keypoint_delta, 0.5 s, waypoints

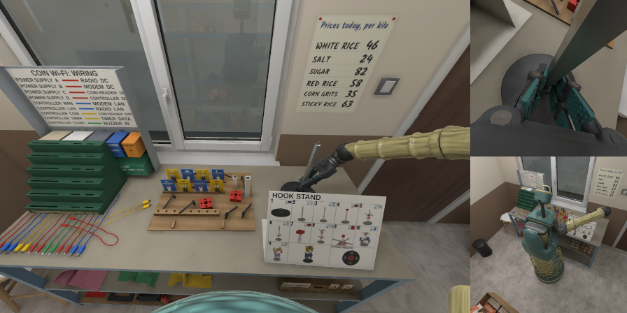R 360 659 601, -64 76 -12, -19 -1 98, 16. Base. Camera 773, 0 63 78, 100 0 0

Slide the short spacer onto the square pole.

R500503499504501484498501516 B500500500
